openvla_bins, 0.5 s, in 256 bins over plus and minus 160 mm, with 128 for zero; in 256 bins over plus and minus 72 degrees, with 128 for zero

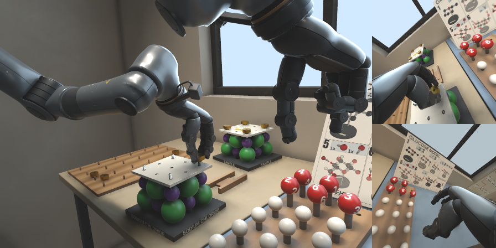R 168 4 340, 8 98 20, 97 -12 20, 40, tips 17 8 124, 27 84 125, 6 44 75, -13 40 67. L 31 68 602, 7 98 20, -60 20 -78, 18, tips 16 -29 123, 25 -64 124, 6 -64 124, -14 -43 56. Base. Camera 329, -8 -98 -20

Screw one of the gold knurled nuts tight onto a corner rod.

128 128 128 128 128 128 105 128 128 128 128 128 128 128 128 128 128 128 128 128 135 129 128 128 128 10 128 128 128 128 128 128 128 128 128 128 128 128 128 128 128
